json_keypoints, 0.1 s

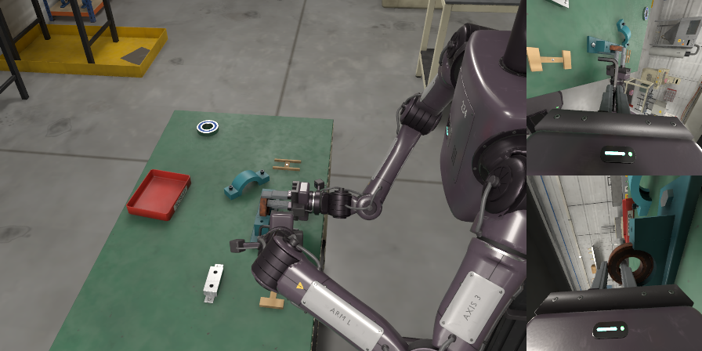R 541 -209 93, 100 0 -1, -1 0 -100, 22. L 462 36 240, 9 -81 -58, 2 -58 81, 6. Base. Camera 352 802 1076, 14 -74 -66, -99 -15 -4
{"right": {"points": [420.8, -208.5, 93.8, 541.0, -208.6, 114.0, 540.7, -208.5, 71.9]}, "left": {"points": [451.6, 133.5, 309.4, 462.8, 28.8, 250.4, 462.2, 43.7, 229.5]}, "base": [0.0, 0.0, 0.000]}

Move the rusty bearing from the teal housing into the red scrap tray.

{"right": {"points": [421.1, -209.8, 113.4, 541.1, -210.2, 123.2, 541.0, -210.2, 103.2]}, "left": {"points": [451.5, 133.5, 309.4, 462.6, 30.5, 248.1, 462.2, 42.1, 231.8]}, "base": [0.0, 0.1, 0.000]}
